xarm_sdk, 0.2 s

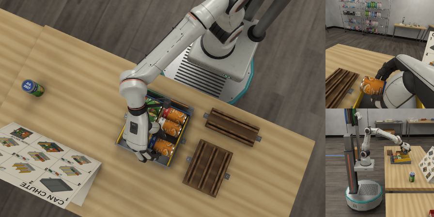R 638 -59 126, 1 50 -87, 100 0 1, 47, tips 21 32 177, 34 100 178, 9 101 177, -14 61 79, -31 59 72. Base. Camera 669 -35 1220, -15 -6 -99, -40 92 1
arm.set_servo_cartesian([637.9, -59.1, 126.4, 179.6, -29.8, 90.1])
arm.set_gripper_position(292)
arm.move_thumb(21.4, 32.2, 176.5)
arm.move_index(33.6, 99.8, 177.9)
arm.move_middle(9.3, 100.9, 177.2)
arm.move_ring(-14.2, 61.0, 79.3)
arm.move_little(-30.9, 59.3, 72.2)
base.move(0.0, 0.0, 0.0)

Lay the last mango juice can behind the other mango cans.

arm.set_servo_cartesian([638.1, -59.3, 108.7, 179.4, -30.5, 89.8])
arm.set_gripper_position(200)
arm.move_thumb(22.6, 54.3, 171.5)
arm.move_index(32.0, 87.2, 175.1)
arm.move_middle(9.0, 91.3, 174.3)
arm.move_ring(-14.4, 61.4, 78.6)
arm.move_little(-30.2, 58.8, 72.9)
